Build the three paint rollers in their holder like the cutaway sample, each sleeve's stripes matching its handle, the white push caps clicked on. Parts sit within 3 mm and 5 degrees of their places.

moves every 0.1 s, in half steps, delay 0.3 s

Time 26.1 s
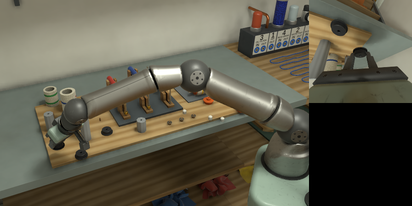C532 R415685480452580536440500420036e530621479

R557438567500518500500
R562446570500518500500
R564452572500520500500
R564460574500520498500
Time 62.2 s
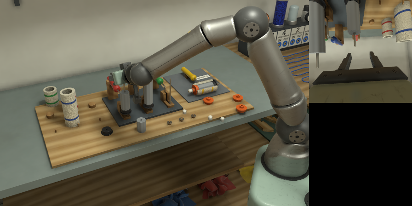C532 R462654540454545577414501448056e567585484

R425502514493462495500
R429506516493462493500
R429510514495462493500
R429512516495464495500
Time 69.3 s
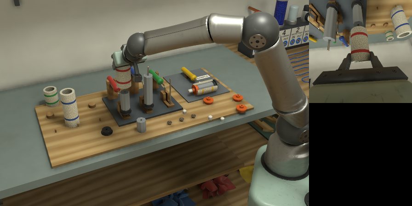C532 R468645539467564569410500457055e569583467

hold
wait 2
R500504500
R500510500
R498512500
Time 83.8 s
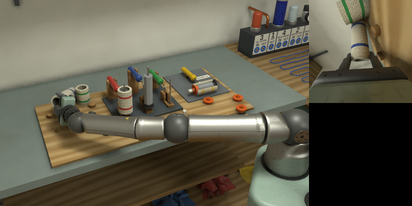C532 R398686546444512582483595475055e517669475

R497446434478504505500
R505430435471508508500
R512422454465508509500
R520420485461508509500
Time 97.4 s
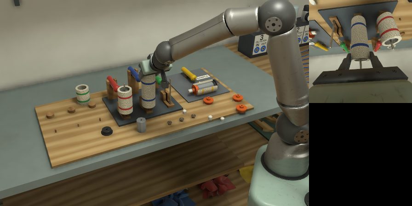C532 R491660549469570564410499457055e582577477

hold
hold
hold
R500498500
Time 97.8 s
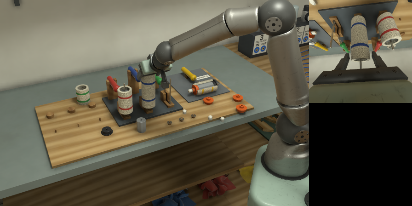C532 R491660549469570564410499457072e582577477

R500484500
R500464500
R504438501
R508416501500498500500
R518404502500496500500
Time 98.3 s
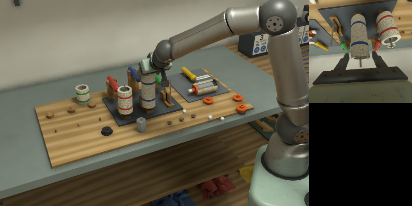C532 R491657549469570564410499457072e583577477

R529400502500492500460
R537400507500490498500
R540404515500490498500
R544408524500488500500
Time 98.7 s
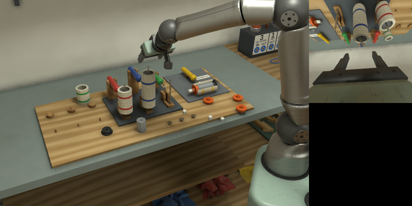C532 R494639549467570563411499455072e592575478

R547416536500488500500
R549436550500488500500
R545462565500486500500
R541496579500486500500
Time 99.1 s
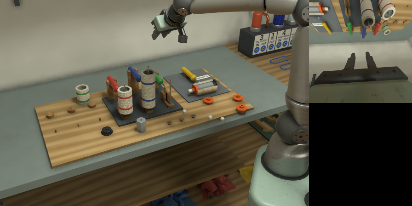C532 R503617553462571560415499447032e606573479

R534528584500484500500
R521554582502484500500
R517566580502484500500
R508576574500482498500
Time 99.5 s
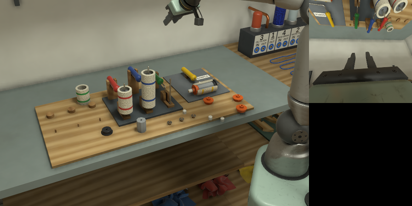C532 R513612568456571555421499439032e612572481

R503580570500482500500
R499582567502484500500
R496584563502484500500
R492588558500482500500
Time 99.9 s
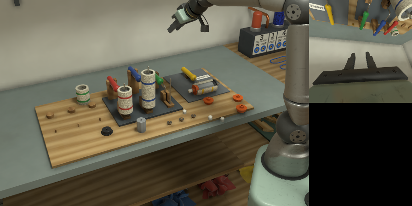C532 R516627585450571549430499429032e602573484

R489590556500482500500e442530562
R485590552500484502500
R478590549500484502500
R478590549500486500500
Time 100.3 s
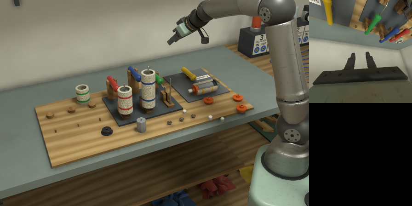C532 R516646599444571543439500421032e588577494

R472592544502486500500
R467592539502486500500
R463592537500488500500
R454588530500490500500
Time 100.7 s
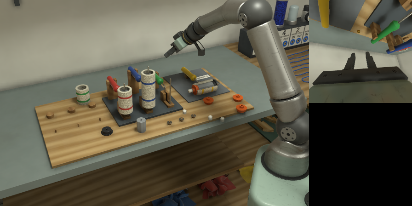C532 R511667610440571536448500414032e577586510

R453580524500492500500
R461558513500494500500e468546531
R471536506
R484516500
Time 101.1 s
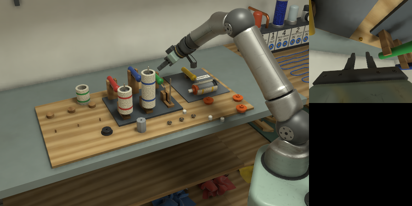C532 R502687618437571531456500410032e569599525

R496504501
hold
hold
R502510500
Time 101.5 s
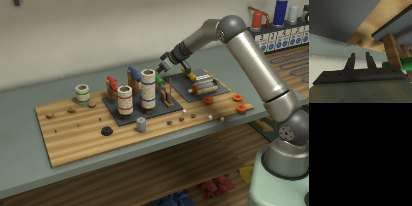C532 R497694619436571529458500409032e564606530

R502522498502498502500
R502530498
R502532500
R500526498
R500518500
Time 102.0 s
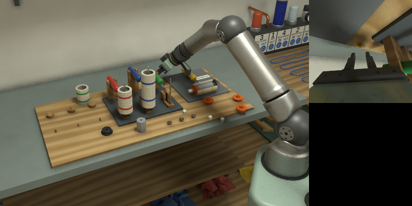C532 R497696619436571530458500409032e565607531

R500508500
hold
hold
R500500500500500500478
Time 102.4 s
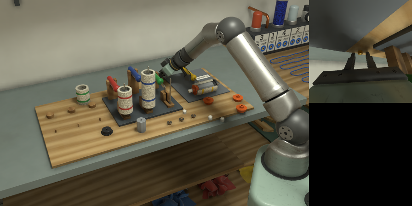C532 R497701619435570530459500409032e565609533

hold
hold
hold
R500494500
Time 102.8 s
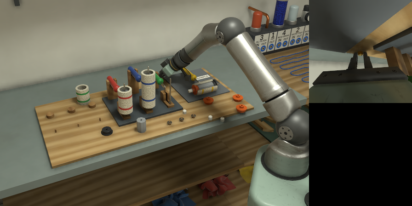C532 R497702619435570530459500409015e565609533

R500482500500500500494
R506464497500502500500
R519446491500506500500
R531432478500512500500
R537428457500518500500
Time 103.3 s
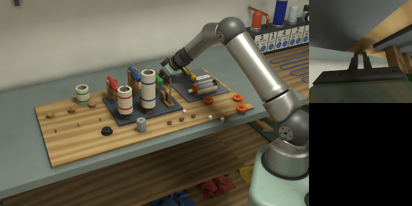C532 R497700619435570530459500409015e565608532

R534432437500524500500
R533438427500530498500
R530444421498532498500
R527448416498532500500
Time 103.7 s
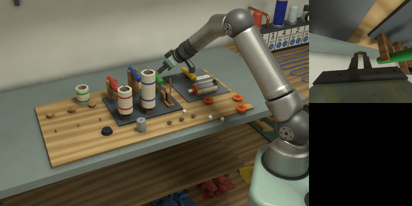C532 R503686613438570535451500413015e570597522

R522458424500528500500
R516470439500522498500
R510480452500518498500
R508480455500516500500e500490437
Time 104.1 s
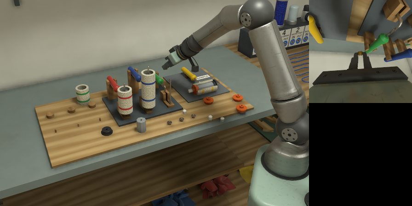C532 R510673596448570548432500427015e578583502

R508480455500516500500e499494436
R508484455500516500500e493498432
R508484453500516500500e488502427
R508484453500516500500e488504425
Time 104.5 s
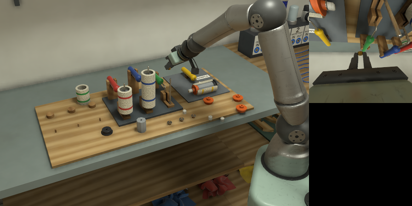C532 R512668584455570555422500437015e580579487

R505484445500516500500e489510417
R503488431500516500500e487518403
R501494429500516500500e483524401
R493504450500512500500
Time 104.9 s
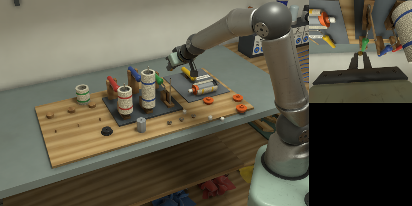C532 R514664574462570560415500447015e579579471

R491512475
R495508491
R497502496500500500500
hold
